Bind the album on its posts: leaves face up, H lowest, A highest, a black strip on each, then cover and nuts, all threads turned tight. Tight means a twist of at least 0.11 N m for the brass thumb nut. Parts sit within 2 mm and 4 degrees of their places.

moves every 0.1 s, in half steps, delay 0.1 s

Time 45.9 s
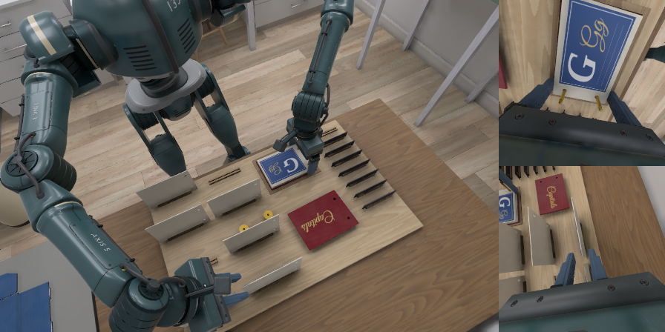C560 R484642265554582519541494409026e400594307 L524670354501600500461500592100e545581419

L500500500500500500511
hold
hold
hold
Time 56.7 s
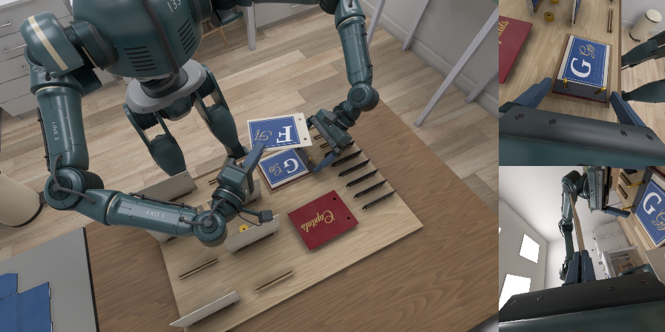C560 R496625338548500588500600500003e398619311 L526667355436571471459501591110e551599441

L500468500
L500440500
L501416498502502497500
L501402496503504492500e501452503
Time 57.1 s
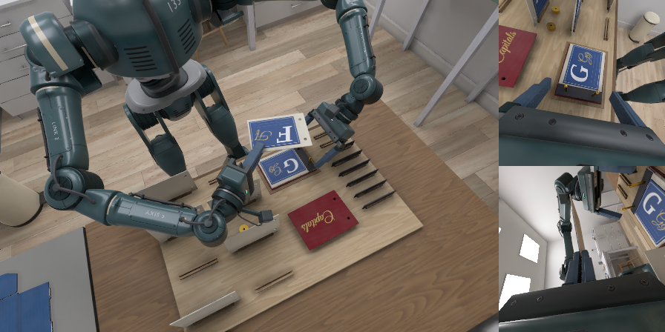C560 R496625338548500588500600500003e398619311 L526659355436571471459501591110e551597442

L502396489506508477500e498438489
L503396485511516459500e491420467
L504408481517522444500e482412444
L506424480520526431500e471408432
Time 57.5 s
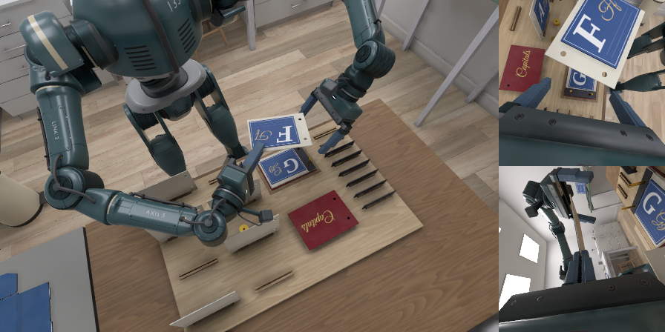C560 R496626338548500588500600500003e399618311 L526637353451585480467503594110e551584440

L507450483519526430500e465418430
L505476486517524436500
L503492492514518454500
L502500497508510474500
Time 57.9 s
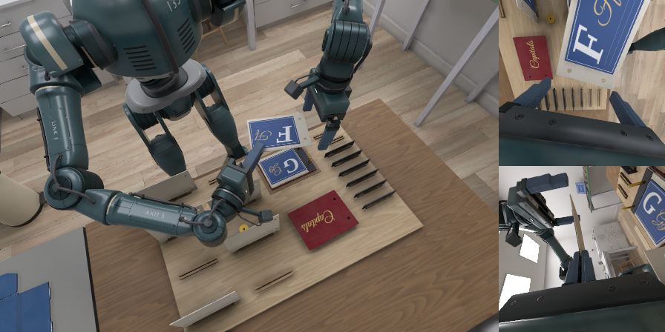C560 R496625338548500588500600500003e399618311 L527628349493600498486501599110e544568427

L501500498502504489500
hold
L500500500
hold
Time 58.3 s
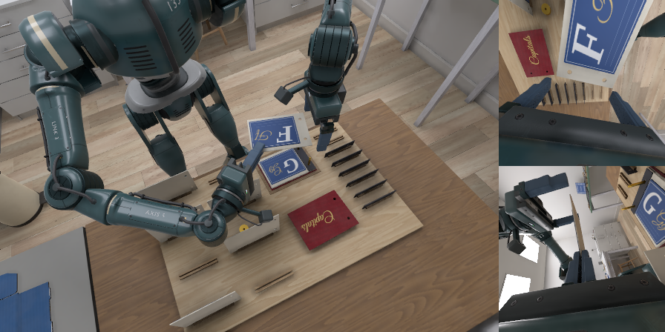C560 R496625338548500588500600500003e399618311 L528628349501600500489500599110e542565423

hold
hold
L493500500
L484500499
L470502498499502502500
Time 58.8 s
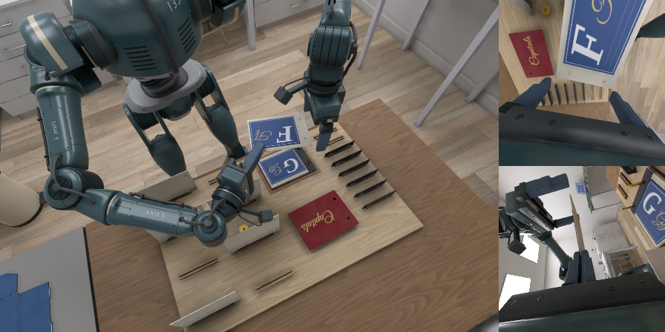C560 R496625338548500588500600500003e399618311 L527628349500600500489500599110e542565423

L460502499
L464502500
L475500497
L487500498
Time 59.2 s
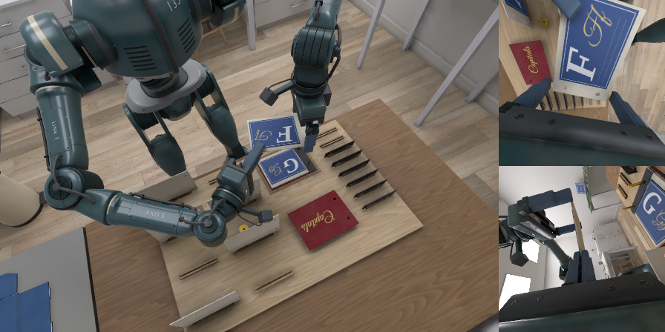C560 R496625338548500588500600500003e399618311 L520629349500600500490500599110e542564422

hold
hold
L500500500499502502484
hold
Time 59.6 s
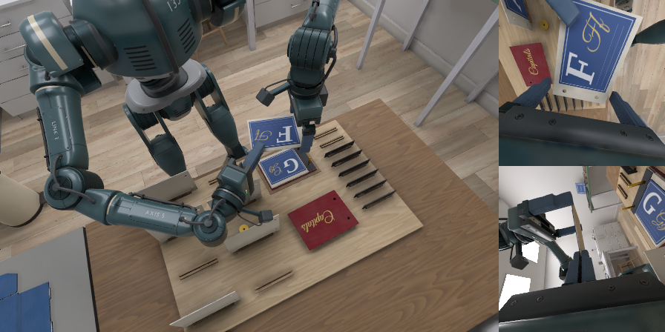C560 R496625338548500588500600500003e399618311 L519629349500600499490501599110e541564421

L500500500500500500500
hold
hold
L502500501500500500494
hold
